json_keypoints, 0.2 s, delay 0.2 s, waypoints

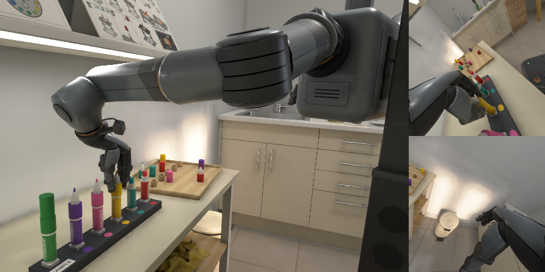R 380 -424 282, 0 -1 -100, 100 -1 0, 96, tips 17 -13 122, 29 106 123, 6 107 125, -18 107 121. L 369 494 116, 0 0 -100, -50 87 0, 21, tips 17 -28 124, 25 -66 125, 6 -64 124, -14 -42 57. Base. Camera -230 814 358, 69 -70 -18, -71 -71 4
{"right": {"points": [379.9, -423.5, 402.0, 322.0, -423.7, 282.0, 438.0, -424.7, 282.0], "thumb": [16.8, -12.7, 121.9], "index": [29.1, 106.0, 123.5], "middle": [5.6, 107.0, 124.6], "ring": [-18.0, 106.8, 121.1]}, "left": {"points": [369.4, 493.8, 235.6, 358.9, 512.0, 115.7, 379.3, 476.6, 115.5], "thumb": [17.4, -27.5, 123.5], "index": [25.2, -65.5, 125.2], "middle": [5.6, -64.2, 124.1], "ring": [-13.5, -42.4, 57.0]}, "base": [0.0, 0.0, 0.000]}

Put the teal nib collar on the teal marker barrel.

{"right": {"points": [380.0, -424.5, 401.9, 321.9, -424.5, 282.0, 437.9, -424.4, 281.9]}, "left": {"points": [370.1, 494.2, 247.5, 350.4, 512.3, 127.6, 388.5, 476.8, 127.4], "thumb": [16.4, -21.5, 122.5], "index": [26.1, -70.7, 125.2], "middle": [5.6, -71.2, 124.1], "ring": [-13.4, -40.4, 64.7]}, "base": [0.3, 0.5, 0.000]}
